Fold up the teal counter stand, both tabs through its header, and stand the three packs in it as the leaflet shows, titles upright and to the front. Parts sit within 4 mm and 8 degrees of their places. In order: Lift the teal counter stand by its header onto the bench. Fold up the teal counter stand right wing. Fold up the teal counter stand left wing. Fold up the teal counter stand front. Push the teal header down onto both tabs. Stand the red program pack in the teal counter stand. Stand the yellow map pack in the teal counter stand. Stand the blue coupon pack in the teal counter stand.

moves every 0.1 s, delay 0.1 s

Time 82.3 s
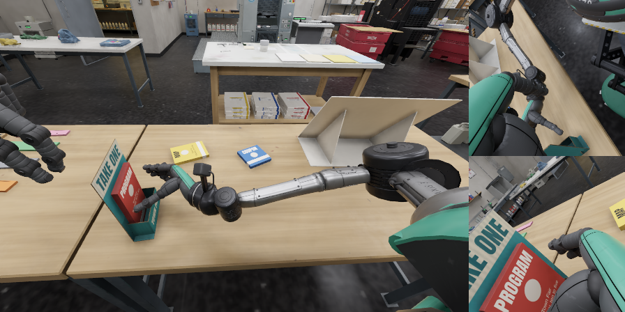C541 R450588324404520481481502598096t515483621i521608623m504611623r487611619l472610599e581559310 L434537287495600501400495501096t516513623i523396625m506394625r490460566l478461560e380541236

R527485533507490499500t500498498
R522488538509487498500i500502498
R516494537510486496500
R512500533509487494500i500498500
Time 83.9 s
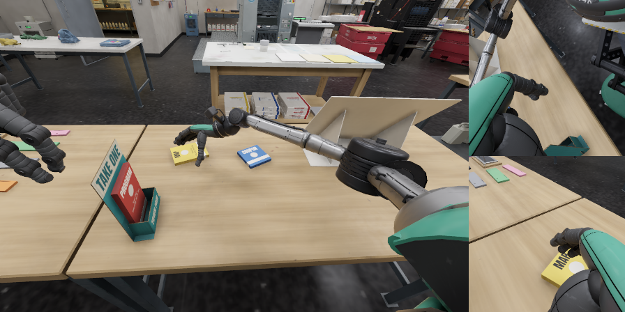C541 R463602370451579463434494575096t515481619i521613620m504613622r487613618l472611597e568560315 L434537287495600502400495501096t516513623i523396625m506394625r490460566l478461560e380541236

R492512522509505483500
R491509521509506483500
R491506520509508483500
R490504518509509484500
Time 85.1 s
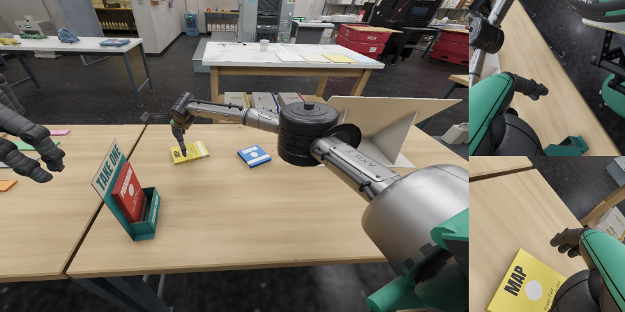C541 R453607389498600499459500591096t515481619i521613620m504613622r487613618l472611597e533545319 L434537287495600501400495501096t516513623i523396625m506394625r490460566l478461560e381541236

hold
hold
hold
hold
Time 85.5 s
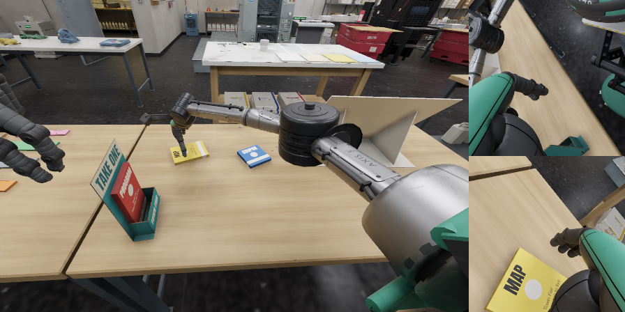C541 R453607389498600500459500591096t515481619i521613620m504613622r487613618l472611597e533545319 L434537287495600501400495501096t516513623i523396625m506394625r490460566l478461560e380541236

hold
R500499500
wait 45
R499502499
R491511497
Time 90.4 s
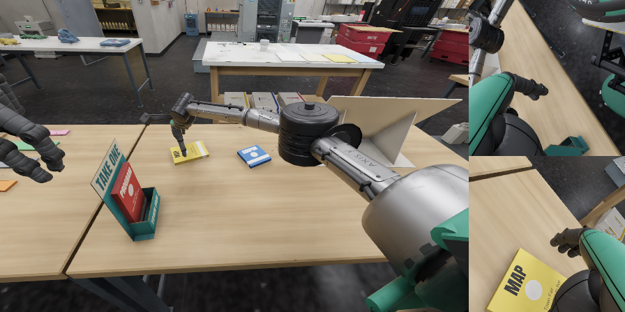C541 R453607389498600500459500591096t515481619i521613620m504613622r487613618l472611597e533545319 L434537287495600501400495501096t516513623i523396625m506394625r490460566l478461560e380541236

R483521495t500501501i500497502m500497502r500497502l500496503
R484525495t500507504i500491504m500491503r500492504l500492506
R491522497t500511505i500487505m500488503r500488503l500490507
R497516499500500500500t500511504i500488503m500488502r500488502l500491506
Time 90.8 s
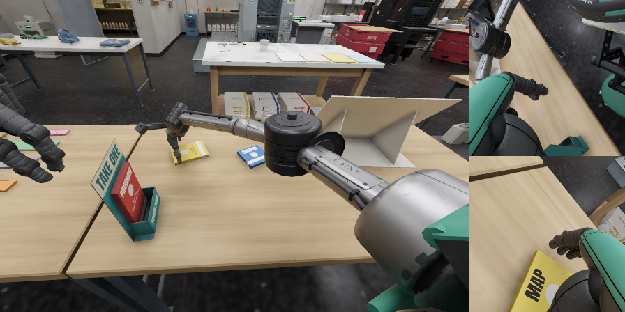C541 R448615387499600499459500591096t515484621i521608623m504608624r488609621l472606601e527549317 L434537287495600501400495501096t516513623i523396625m506394625r490460566l478461560e380541236

R500510500t500509503i500492502m500493501r500494500l500497502
Rt500498499i500496501m500498501r500494500l500497501
R501505499t500502500i500494502m500498501r500499500l501496502
Rt500505501r500498501
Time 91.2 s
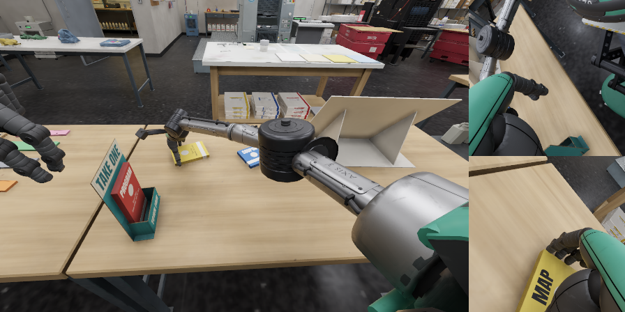C541 R447618388498600500459499591096t515489623i521601625m504602625r488600621l472599605e524551315 L434537287495600502400495501096t516513623i523396625m506394625r490460566l478461560e380541236

Rt500509502m500497500r500498501
Rt500514504i500491501m500493500r500498501l500495502
Rt500515504i500490501r500499500
Rt501516504i500490501m500493500
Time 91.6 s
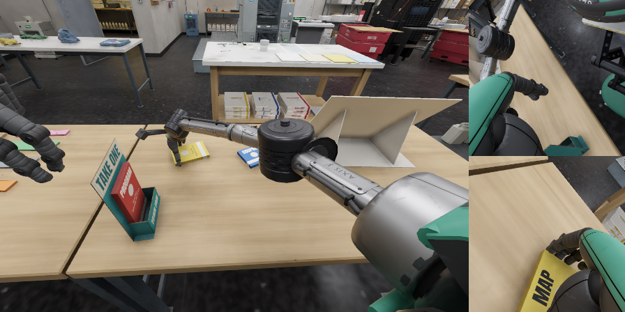C541 R447618388498600499459500591095t515489623i521599625m504600625r488600622l472593608e524551315 L434537287495600502400495501096t516513623i523396625m506394625r490460566l478461560e380541236

R501499500t501518504i500490501
R501493500t501519504i500489501r500498501
R503485501500500501500t501520504m500493500r500497501e509490506
R513477506500500503500t501521504i500488501e521486511
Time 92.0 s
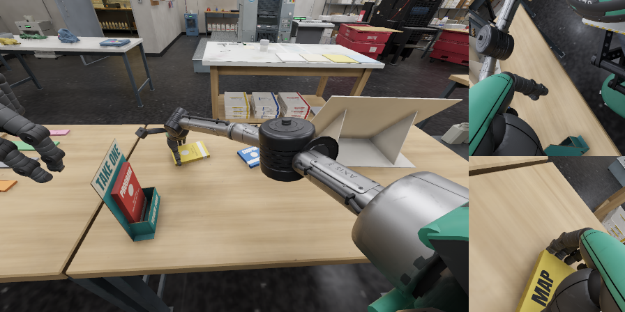C541 R447617387499600499459500591094t515490624i521599625m504599625r488600622l472592608e525551315 L434537287495600501400495501096t516513623i523396625m506394625r490460566l478461560e380541236

R525474512499501505500t500523504m500492500r500499500
R539473516498501508500t499524504i500487502r500499500
R546473518497501510500t499525504i499485502m500491500r500498500
R550473518496501512500
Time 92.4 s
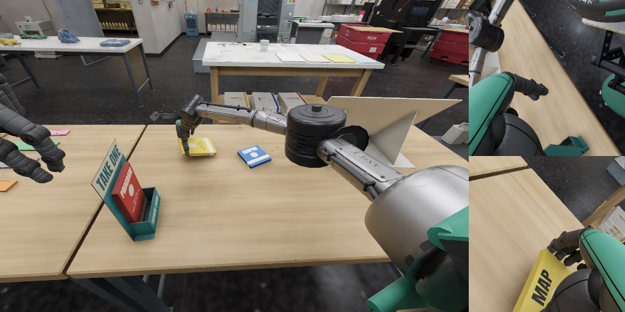C541 R458607392490600497460498592094t516491624i521599624m504600625r488598622l472592608e537546320 L434537287495600502400495501096t516513623i523396625m506394625r490460566l478461560e380541236

R550472515496502513500t499527504i500484502m500490500r500498500e554494502
R550471512495502514500e553495498
R549469510495502516500t499529504i500483502r500498500e551497494
R548470507494502517500t500530504i500482502m501489500r500497500e548501490
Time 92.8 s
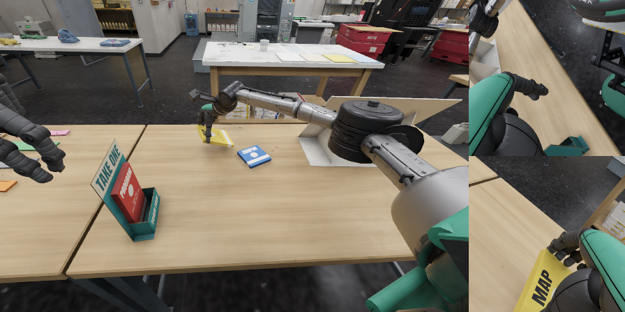C541 R479594398469595492464496593093t515491624i521599625m504599625r488597622l472592608e565544320 L434537287495600501400495501096t516513623i523396625m506394625r490460566l478461560e380541236

R545470503494502518500t500532504e545502487
R539472497494502519500t501533503i500481501r500497500e541502486
R533474492494502519500
R525477487494502519500
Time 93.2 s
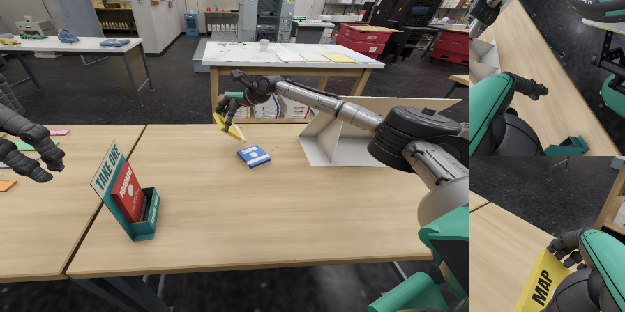C541 R493584397448584487467495594093t515491624i521599624m504600625r487595622l472592608e578544315 L434537287495600501400495501096t516513623i523396625m506394625r490460566l478461560e380541236

R518479482494502519500
R511482476494502519500t501531503i499481502m499488500r500498500
R504484472494502519500t501529504i499482502m499489500
R496486466494502519500t501528504
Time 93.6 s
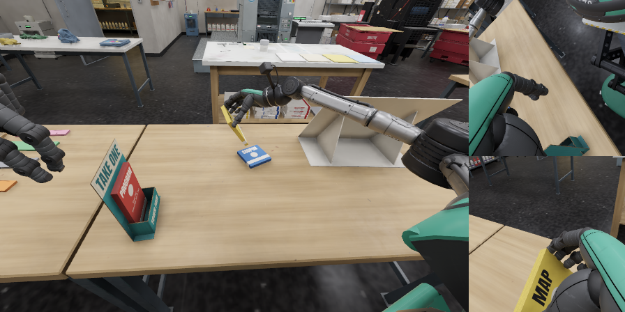C541 R499574388425564483473494596093t515491624i521599624m504600625r487594621l472592608e594547306 L434537287495600501400495501096t516513623i523396625m506394625r490460566l478461560e380541236

R489488460494502519500t501527504i499483502r501498500
R483491455494502518500t501530504i500483502
R478494453494502518500i500482502r501498500
R473496453494502517500t501531504
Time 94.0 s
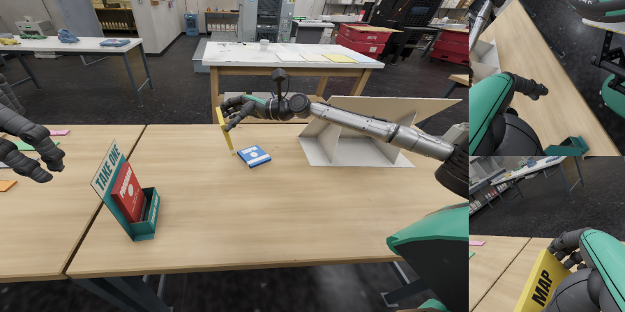C541 R492570371411541482478495597093t515491624i521599624m503599625r488593621l472592608e603547298 L434537287495600501400495501096t516513623i523396625m506394625r490460566l478461560e380541236

R471498454495501515500t501532504e504493497
R474497462497500511500i499481502r500498501e500482503
R479498471498500508500m501489500e497479507
R482498476498500507500e494485508
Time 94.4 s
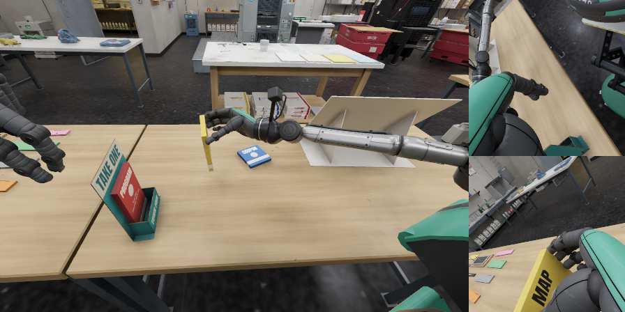C541 R482568355405525482481496598093t515491624i520599625m503599625r487593622l472592608e603542298 L434537287495600501400495501096t516513623i523396625m506394625r490460566l478461560e380541236

R483501475497500507500t501534504m501488500
R478501469497501508500
R471502461497501509500
R465503456497501510500
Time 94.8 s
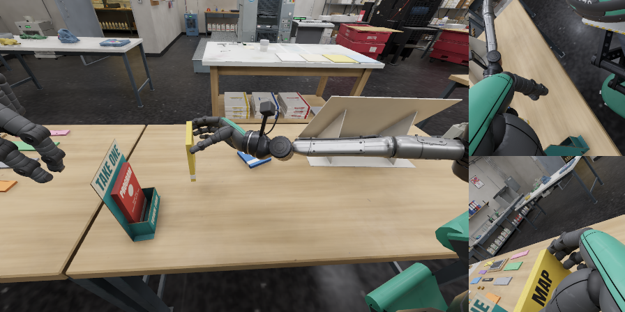C541 R474568345403515482482498598093t515491624i520599625m504599625r487593622l472592608e601540301 L434537287495600501400495501096t516513623i523396625m506394625r490460566l478461560e380541236

R463504456497501510500t501534503i500480501m500488500r500499500
R462505456497501509500e467513522
R464504459497501508500e463514521
R476503472498500505500t501533503i500480502r500498500
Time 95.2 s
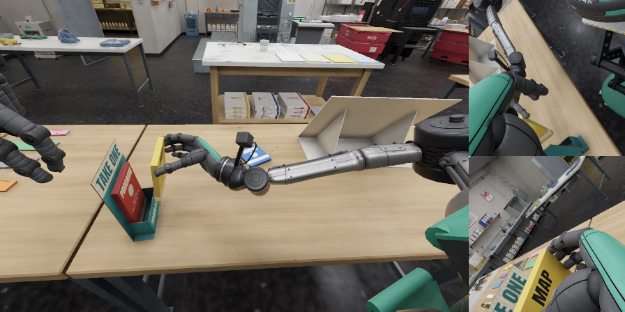C541 R458570326401500484484500599093t515491624i521599624m504599625r487593622l472592608e588545311 L434537287495600501400495501096t516513623i523396625m506394625r490460566l478461560e380541236

R490501488
R499499499500500501500t501531504i500481502
hold
hold
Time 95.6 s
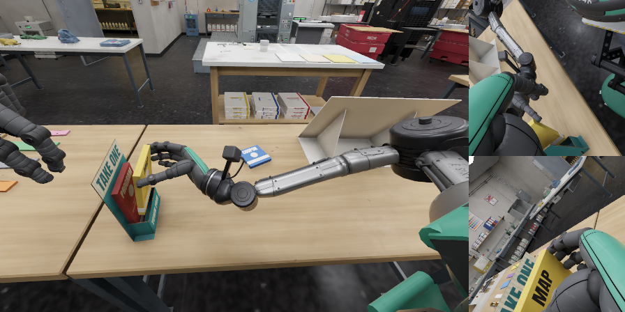C541 R455570323401498484484500599093t515491624i521598625m504599625r487593621l472592608e585547312 L434537287495600501400495501096t516513623i523396625m506394625r490460566l478461560e380541236

hold
Rt501533504m500489500
hold
hold
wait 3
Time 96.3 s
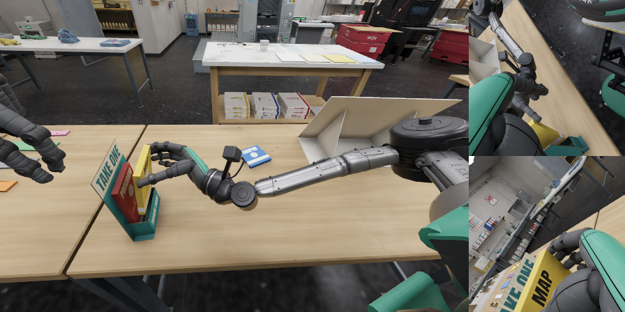C541 R455570323401498484484500599093t515491624i521598625m503599625r487593621l472592608e585547312 L434537287495600501400495501096t516513623i523396625m506394625r490460566l478461560e380541236

R489503500501499493500
R479506500502498486500
R475506500502498486500
R479507499501498489500
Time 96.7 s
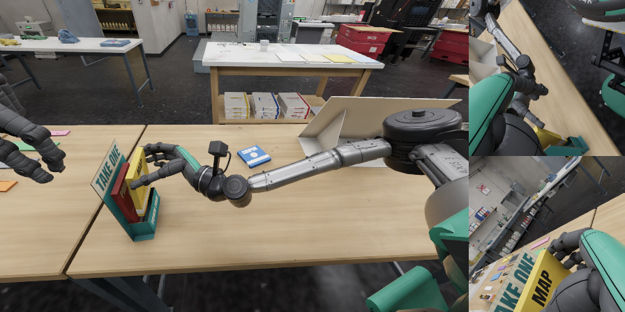C541 R450572324402510482482501598093t515491624i521598625m503599625r487593621l472592608e581544314 L434537287495600501400495501096t516513623i523396625m506394625r490460566l478461560e380541236

R486509499501499494500
R493509499
R498511499
R500510500
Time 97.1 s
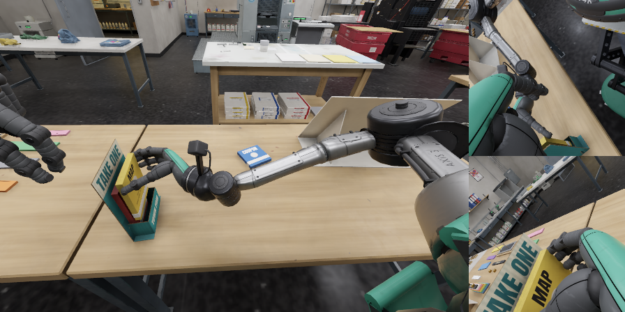C541 R445577323403517481481501598093t515491624i521598625m503599625r487593621l472592608e574542317 L434537287495600501400495501096t516513623i523396625m506394625r490460566l478461560e380541236

R500507500
hold
hold
hold
hold
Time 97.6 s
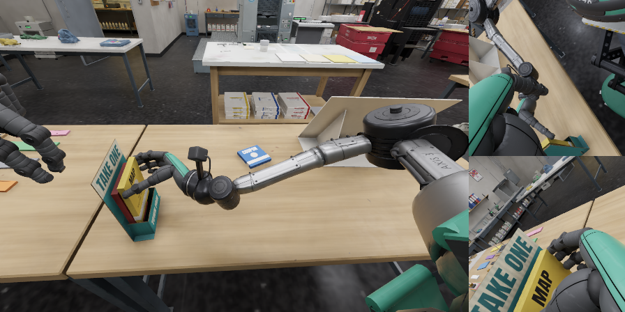C541 R445579323403517481481501598093t515491624i521598625m503599625r487593621l472592608e574544317 L434537287495600501400495501096t516513623i523396625m506394625r490460566l478461560e380541236

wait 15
R500507499
R500514499500500499500
R500521499e495508501
R500522499t500532504m501489500r500498501
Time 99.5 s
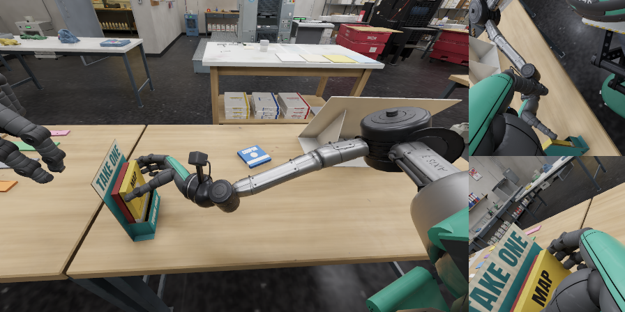C541 R445583323403518481481501598093t515491624i521598625m503599625r487593621l472592608e573546317 L434537287495600501400495501096t516513623i523396625m506394625r490460566l478461560e380541236

R499521499
R499516500
R499509500
hold
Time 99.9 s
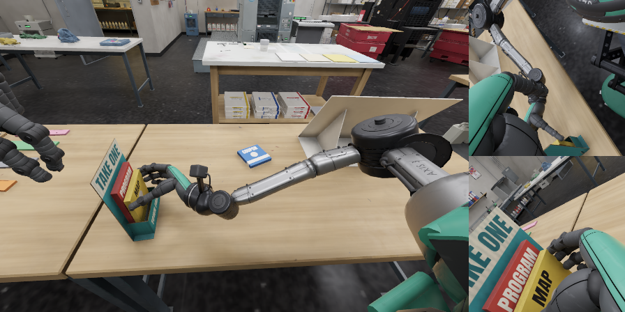C541 R445590323403518481481501598093t515491624i521598625m504599625r487593622l472592608e571550317 L434537287495600501400495501096t516513623i523396625m506394625r490460566l478461560e380541236

hold
hold
hold
hold
hold
hold
Rt502532504r500499500
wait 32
Rt503532504i499482502m500489500
hold
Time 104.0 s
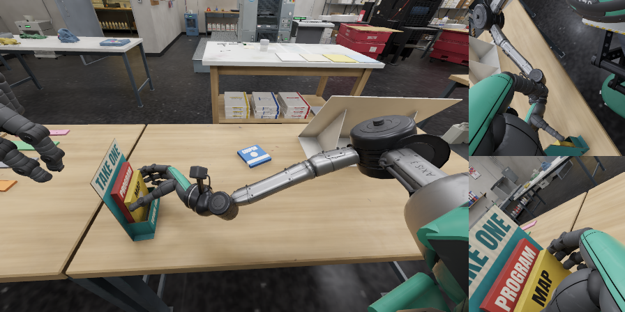C541 R444591323403518481481501598093t515491624i521598625m504599625r487593622l472592608e571550317 L434537287495600501400495501096t516513623i523396625m506394625r490460566l478461560e380541236

hold
Rt501533504
hold
Rt500534503i499481501m500488500r501498500
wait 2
R500500500
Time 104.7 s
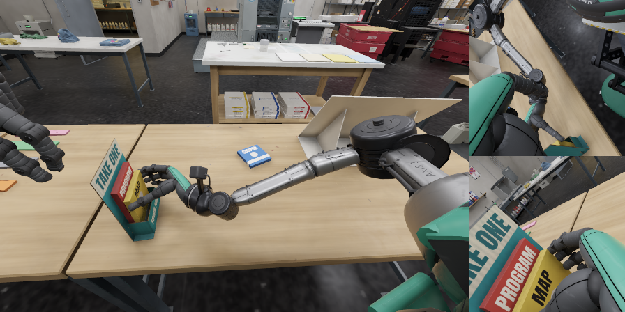C541 R444591323403518481481501598093t516491624i520599624m503599625r487593622l472592608e571550317 L434537287495600501400495501096t516513623i523396625m506394625r490460566l478461560e380541236

R499501500500501499500t500530504i500482502m501489500
R499502500t500514503i500491501m501495500r500499500
R499502500t500499500i500501500m500501500r500501500
R500502500l500501500
